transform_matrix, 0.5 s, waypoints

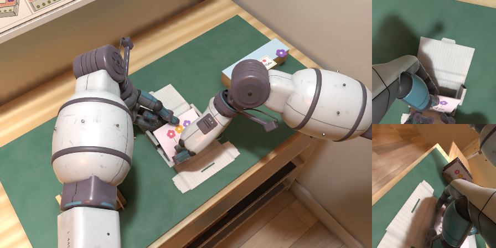R 619 -62 819, 26 1 -97, 3 100 2, 35, tips 22 20 139, 23 97 141, 9 54 93. L 709 -52 857, -61 -60 -51, -38 -35 86, 0, tips 20 -47 153, 25 -66 156, 9 -56 78. Base. Camera 301 190 1579, 44 -31 -84, -61 -79 -2
right matrix: -0.965 0.027 0.259 0.619 0.032 0.999 0.014 -0.062 -0.259 0.022 -0.966 0.819; gripper: 0.035; thumb: 0.022 0.020 0.139; index: 0.023 0.097 0.141; middle: 0.009 0.054 0.093
left matrix: 0.696 -0.377 -0.612 0.709 -0.718 -0.349 -0.602 -0.052 0.013 0.858 -0.513 0.857; gripper: 0.000; thumb: 0.020 -0.047 0.153; index: 0.025 -0.066 0.156; middle: 0.009 -0.056 0.078
base: 0.000 0.000 0.000

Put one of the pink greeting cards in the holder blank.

right matrix: -0.966 0.027 0.257 0.619 0.033 0.999 0.020 -0.062 -0.256 0.027 -0.966 0.812; gripper: 0.036; thumb: 0.022 0.019 0.141; index: 0.023 0.097 0.142
left matrix: 0.670 -0.571 -0.474 0.709 -0.720 -0.346 -0.602 -0.054 0.180 0.745 -0.643 0.847; thumb: 0.021 -0.041 0.153; index: 0.025 -0.073 0.155; middle: 0.009 -0.055 0.081
